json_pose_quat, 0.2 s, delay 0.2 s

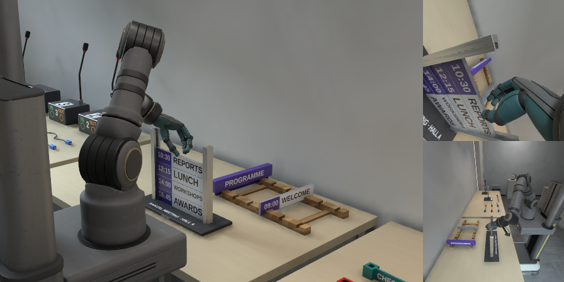R 433 232 185, 4 -51 -86, 100 -3 6, 18, tips 13 24 104, 20 54 105, 5 55 105. Base. Camera -556 -958 698, 65 70 -30, 74 -68 1
{"arm": {"position": [0.433, 0.232, 0.185], "rotation": [0.205, 0.696, 0.666, -0.171], "gripper": 0.018, "thumb": [0.013, 0.024, 0.104], "index": [0.020, 0.054, 0.105], "middle": [0.005, 0.055, 0.105]}, "base": [0.000, 0.000, 0.000]}

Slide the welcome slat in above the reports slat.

{"arm": {"position": [0.478, 0.217, 0.263], "rotation": [0.223, 0.605, 0.750, -0.148], "index": [0.020, 0.055, 0.105]}}
